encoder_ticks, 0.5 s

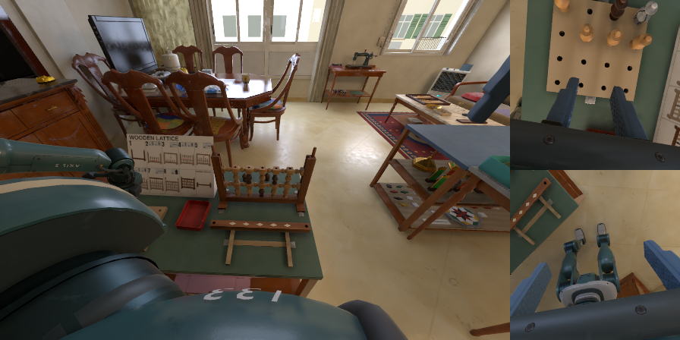R joints 152 27 -121 89 -38 97 -131, 393 -138 590, 0 0 -100, 0 -100 0, 110. L joints 49 108 -87 104 -107 61 -60, 199 631 172, -14 29 -95, 91 40 -1, 38. Torso joints 485. Base. Head 31 41. Camera 102 44 662, 65 39 -65, 52 -86 0
3780,2356,671,3060,1619,3150,563,110,2610,3276,1057,3233,835,2740,1370,38,485,0,0,2048,2401,2509

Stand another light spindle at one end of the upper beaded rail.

3780,2357,671,3061,1619,3149,563,110,2536,3204,930,3101,744,2564,1423,38,486,0,0,2048,2400,2509
